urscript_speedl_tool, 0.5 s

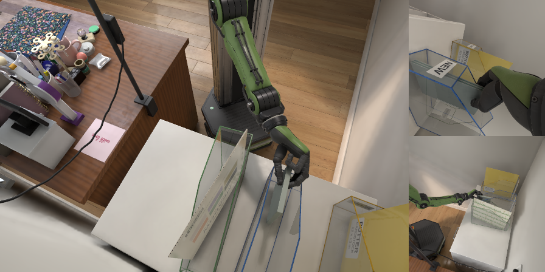R 159 622 178, -31 26 -91, 94 -2 -33, 7, tips 15 36 124, 24 57 125, 7 58 125, -10 42 56. Camera 794, -7 89 45, 100 8 0

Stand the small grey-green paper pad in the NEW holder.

speedl(in_tool([0.016, 0.000, 0.000, 0.00, 0.01, -0.01]), a=5)
rq_move(255)
set_thumb([-0.002, -0.014, 0.009])
set_index([0.002, 0.007, 0.004])
set_middle([0.000, 0.005, 0.002])
set_ring([0.000, 0.000, 0.000])
